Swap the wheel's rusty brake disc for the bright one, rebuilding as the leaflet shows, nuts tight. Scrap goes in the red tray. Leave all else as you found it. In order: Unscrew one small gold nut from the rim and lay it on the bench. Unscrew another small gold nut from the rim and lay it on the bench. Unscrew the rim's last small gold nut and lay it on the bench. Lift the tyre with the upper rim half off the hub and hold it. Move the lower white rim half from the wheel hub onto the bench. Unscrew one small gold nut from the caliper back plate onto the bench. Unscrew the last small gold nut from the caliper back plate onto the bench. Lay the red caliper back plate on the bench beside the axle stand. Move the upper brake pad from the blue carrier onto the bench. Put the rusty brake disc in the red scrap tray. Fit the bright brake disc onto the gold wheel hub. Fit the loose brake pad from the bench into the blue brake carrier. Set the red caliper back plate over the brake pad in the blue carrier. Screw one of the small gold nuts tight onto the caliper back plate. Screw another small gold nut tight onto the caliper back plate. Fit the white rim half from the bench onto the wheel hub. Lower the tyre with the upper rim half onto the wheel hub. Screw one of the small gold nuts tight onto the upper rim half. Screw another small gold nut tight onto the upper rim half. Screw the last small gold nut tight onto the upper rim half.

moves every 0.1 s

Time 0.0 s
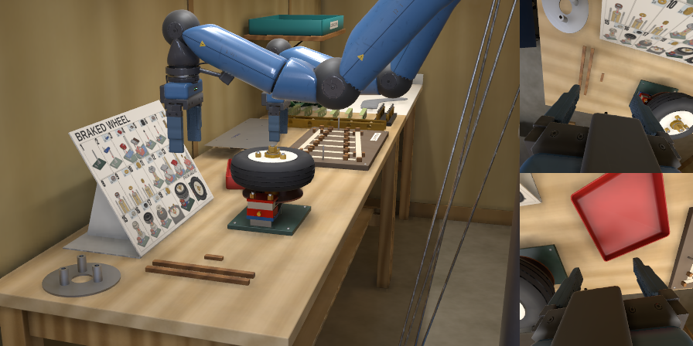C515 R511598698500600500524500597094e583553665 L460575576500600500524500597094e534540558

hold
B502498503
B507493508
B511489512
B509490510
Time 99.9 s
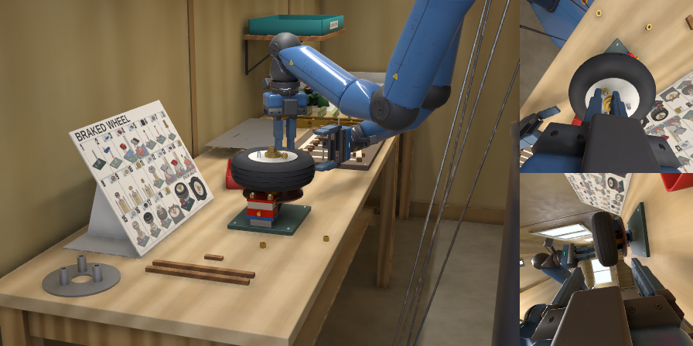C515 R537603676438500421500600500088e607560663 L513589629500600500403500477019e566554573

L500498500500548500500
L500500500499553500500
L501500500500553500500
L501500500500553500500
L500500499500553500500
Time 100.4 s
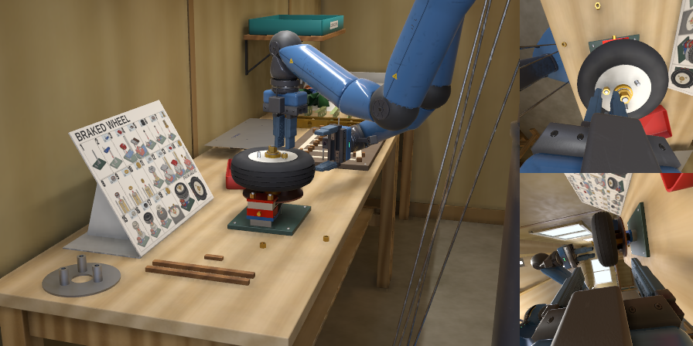C515 R537603676438500421500600500088e607560663 L513588629500600500425500567019e566554573

L500500500500553500500
L500500500500553500500
L500500500499553500500
L500499500499553500500
L500499500500553500500
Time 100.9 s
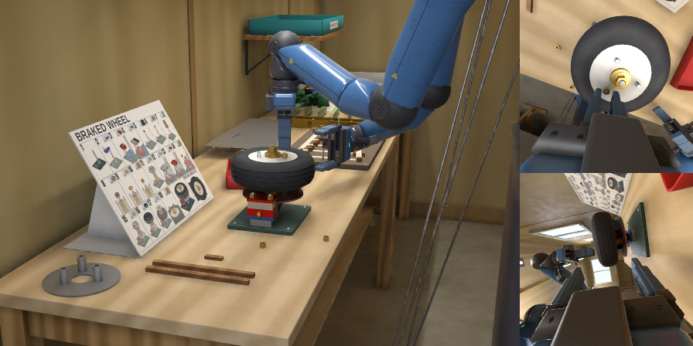C515 R537603676438500421500600500088e607560663 L513588629500600500516500599019e565554574

L500500500500553500500
L500500500500553500500
L500500500500554500500
L500500499500553500500
L501500499500553500500
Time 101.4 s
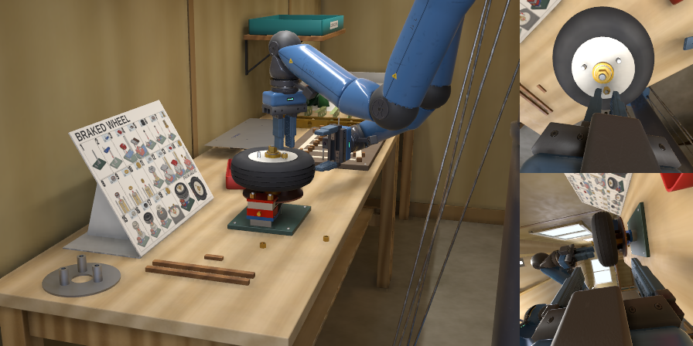C515 R537603676438500421500600500088e607560663 L513589629500600500592500539019e565554573

L501499500500553500500
L500499500500553500500
L500500500500553500500
L500500500500553500500
L500500500500553500500
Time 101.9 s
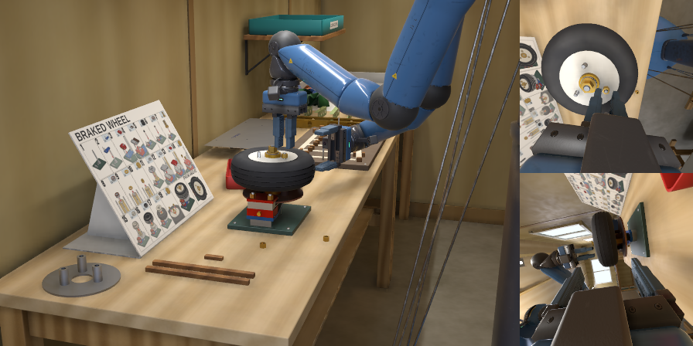C515 R537603676438500421500600500088e607560663 L513588629500600500582500443019e565554573

L500500500500553500500
L500500500500553501500
L500499500500553501500
L501499500500553500500
L500504500500541500500
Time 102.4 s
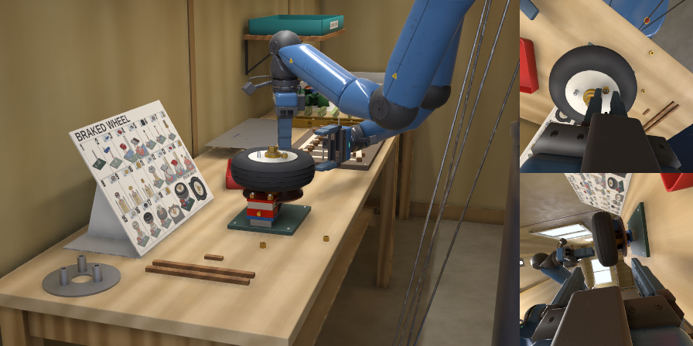C515 R537603676438500421500600500088e607560663 L513588629500600500496500400019e565554573

L500513500500520500500
L500515499
L500509500
hold
L500500500500500500500
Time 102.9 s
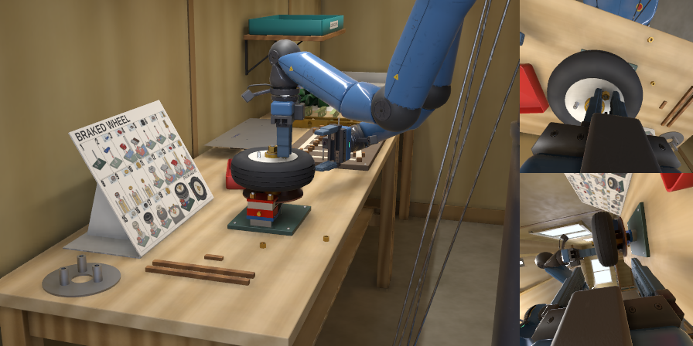C515 R537603676438500421500600500088e607560663 L513593629500600500478500402019e566554573

L500500500500500500481
hold
hold
hold
L500500499500497500500
L500500499500478500500
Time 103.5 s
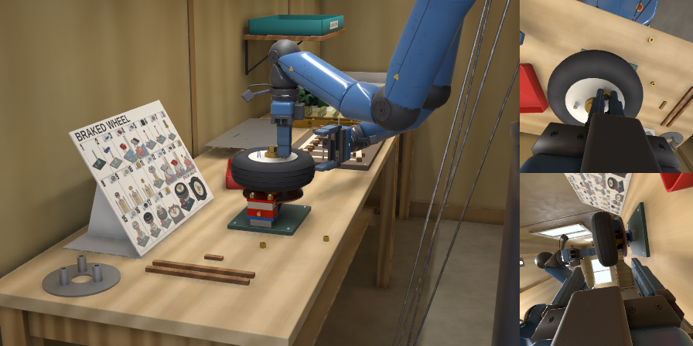C515 R537603676438500421500600500088e607560663 L513593629500600500480500402012e566554573

L500500499500457500500
L500500499500448500500
L500500500500447500500
L500500500500447500500
L500500500500447500500
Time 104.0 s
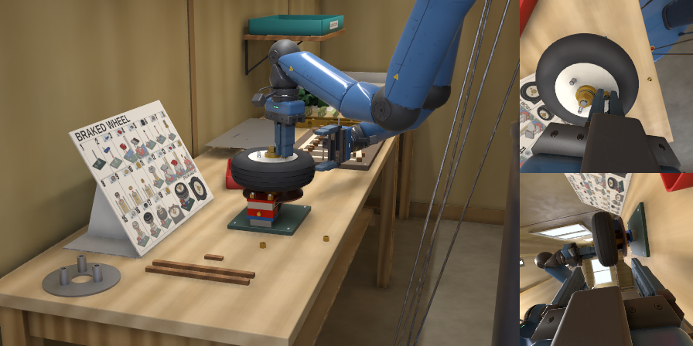C515 R537603676438500421500600500088e607560663 L513593629500600500566500424012e566554573

L500500499500447500500
L500500499500447500500
L500500500500447500500
L500500500500447500500
L500500499500447500500
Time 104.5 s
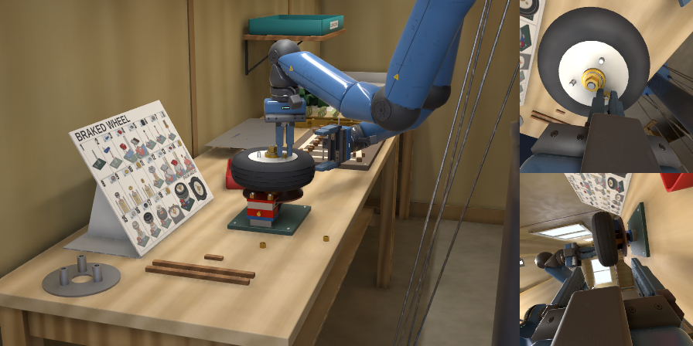C515 R537603676438500421500600500088e607560663 L513593629500600500599500515012e566554573

L500500499500447500500
L500500500500447500500
L500500500500447500500
L500500499500447500500
L500500499500447500500
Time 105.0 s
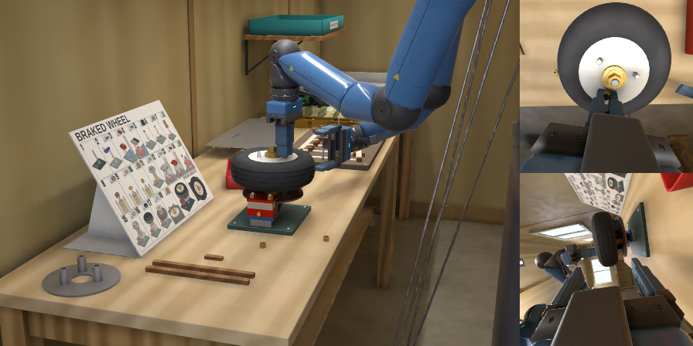C515 R537603676438500421500600500088e607560663 L513593629500600500541500591012e566554572

L500500499500447500500
L500500499499446500500
L500500499499446500500
L500500499500447500500
L500500499500447500500
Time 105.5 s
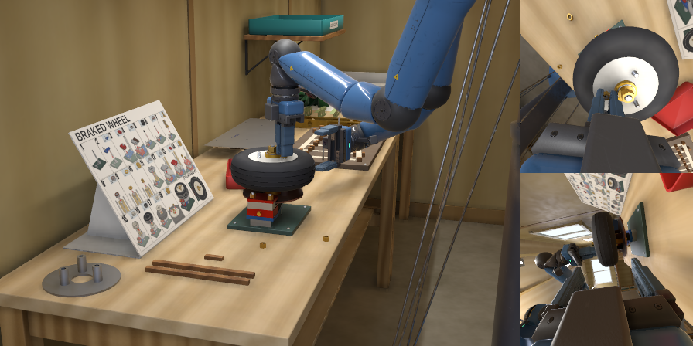C515 R537603676438500421500600500088e607560663 L513593629500600500444500583012e566554572

L500500499500447500500
L500500499500447500500
L500500499500447500500
L500500499500447500500
L500501499500450500500
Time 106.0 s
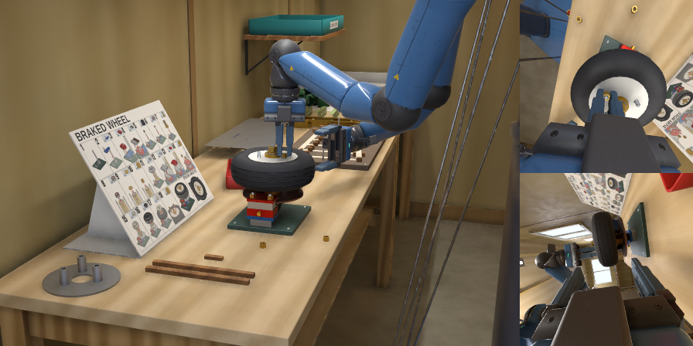C515 R537603676438500421500600500088e607560663 L513593629500600500400500498012e566555572

L500501499500469500500
L500501499500489500500
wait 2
L500501499500501500510
L500501499500501500507
hold
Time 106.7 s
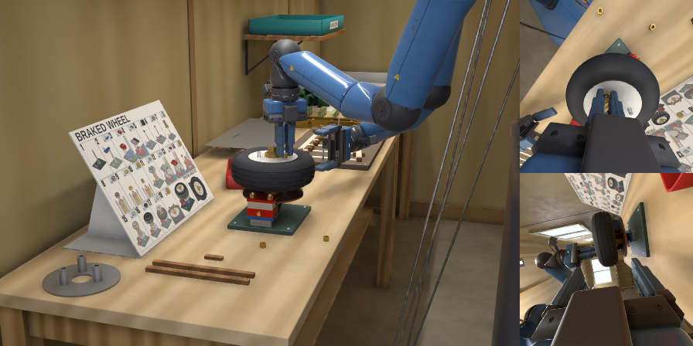C515 R537603676438500421500600500088e607560663 L513593629500600500405500470012e566555572

hold
hold
hold
L500498500
L500490501
